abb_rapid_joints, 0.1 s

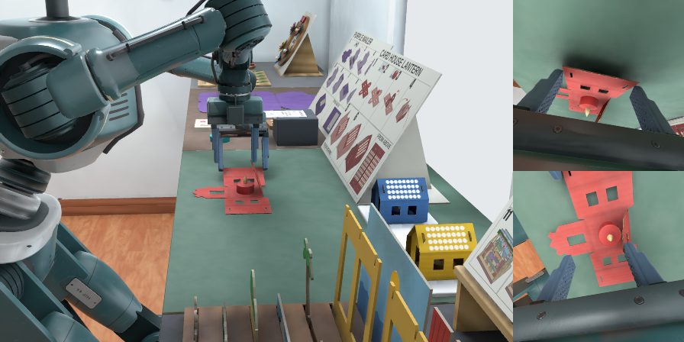R joints 113 -6 -107 94 -68 70 3, 340 111 83, 1 0 -100, 100 0 1, 66. L joints 63 77 -73 121 105 -63 -53, 360 221 29, 1 -54 -84, 100 1 0, 89. Torso joints 297. Base. Camera 295 -1165 462, 7 95 -31, 100 -7 0
T_ROB_R: MoveAbsJ [112.6,-6.4,-106.9,93.9,-67.9,70.3,3.3], vmax, fine, tool0;
T_ROB_R: g_MoveTo 65.8;
T_ROB_L: MoveAbsJ [62.6,77.0,-73.4,121.4,105.5,-62.6,-53.2], vmax, fine, tool0;
T_ROB_L: g_MoveTo 89.1;
Set_torso [297.0];
Set_base [0.0,0.0,0.0];

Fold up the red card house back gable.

T_ROB_R: MoveAbsJ [115.9,-8.1,-106.6,101.0,-70.7,67.5,12.2], vmax, fine, tool0;
T_ROB_L: MoveAbsJ [62.8,77.1,-73.2,121.5,105.6,-62.8,-52.9], vmax, fine, tool0;
T_ROB_L: g_MoveTo 86.9;
Set_base [0.0,0.1,0.0];
